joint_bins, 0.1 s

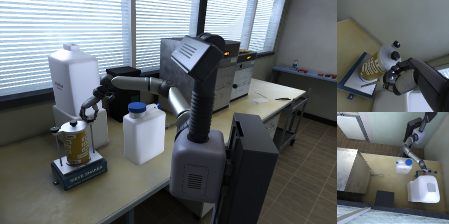R joints 129 59 53 78 -55 -59 -27, 569 -281 288, 0 0 -100, 81 59 0, 25, tips 11 21 104, 19 58 106, 3 59 105, -11 51 102. Torso joints 730. Base. Camera 66 588 769, 13 -90 -41, -99 -16 5

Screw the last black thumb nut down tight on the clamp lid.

129 128 127 129 127 129 130 30 128 129 127 128 128 128 128 128 128 128 128 128 128 128 128 128
